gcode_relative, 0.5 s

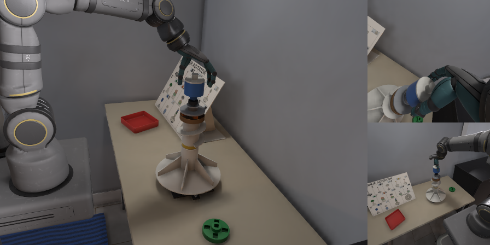R 488 73 363, 0 0 -100, 97 -26 0, 72, tips 13 -3 104, 18 81 105, 3 82 105. Base. Camera 193 -678 657, 30 83 -47, 95 -31 5

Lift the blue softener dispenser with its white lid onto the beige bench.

G91 G1 X0.3 Y0.1 Z-7.6 A0.0 B0.0 C0.0 S58.0
M100 (thumb) 0.0 6.2 -0.5
M100 (index) -0.1 -5.3 0.3
M100 (middle) 0.1 -5.5 0.0
